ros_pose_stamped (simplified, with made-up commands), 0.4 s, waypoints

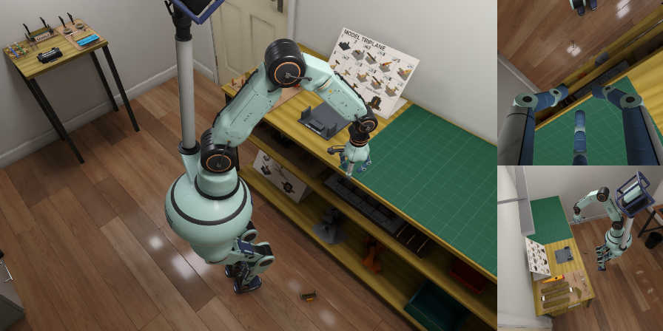R 432 -137 950, 0 -4 -100, 73 69 -3, 42, tips 0 -29 146, 25 15 147, -25 14 146. Base. Camera -184 -810 2016, 20 61 -77, 93 -36 -4
pose: {position: {x: 0.4320, y: -0.1365, z: 0.9503}, orientation: {x: 0.396, y: 0.918, z: -0.019, w: 0.006}}
gripper: {position: 0.0422}
thumb: {thumb_x: 0.0000, thumb_y: -0.0293, thumb_z: 0.1464}
index: {index_x: 0.0253, index_y: 0.0149, index_z: 0.1466}
middle: {middle_x: -0.0248, middle_y: 0.0142, middle_z: 0.1463}
base: {forward: 0.0000, left: 0.0000, turn_left: 0.000}

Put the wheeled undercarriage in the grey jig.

pose: {position: {x: 0.4319, y: -0.1361, z: 0.9503}, orientation: {x: 0.396, y: 0.918, z: -0.019, w: 0.006}}
gripper: {position: 0.0420}
thumb: {thumb_x: 0.0000, thumb_y: -0.0294, thumb_z: 0.1464}
index: {index_x: 0.0247, index_y: 0.0147, index_z: 0.1465}
middle: {middle_x: -0.0248, middle_y: 0.0143, middle_z: 0.1462}
base: {forward: -0.0125, left: -0.0668, turn_left: -0.027}
